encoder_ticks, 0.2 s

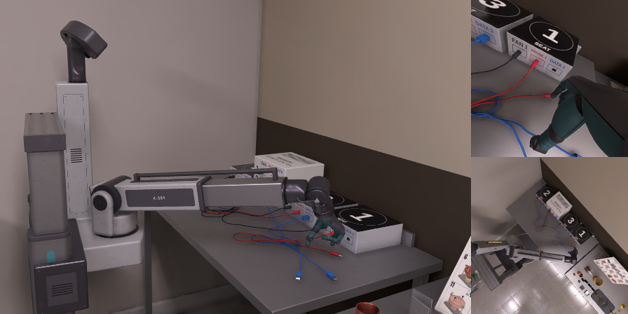R joints 42 99 244 26 -86 -35, 652 -421 56, -18 23 -96, 98 -1 -19, 54, tips 15 -6 122, 15 90 118, 6 36 87, -9 32 79, -18 32 70. Torso joints 452. Base. Camera -189 -1574 683, 40 89 -24, 92 -40 3
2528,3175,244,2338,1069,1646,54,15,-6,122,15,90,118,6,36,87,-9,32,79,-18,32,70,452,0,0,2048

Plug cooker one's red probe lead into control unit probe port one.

2527,3176,233,2331,1099,1697,39,15,4,121,17,76,105,6,36,87,-9,32,78,-18,32,71,452,0,0,2048
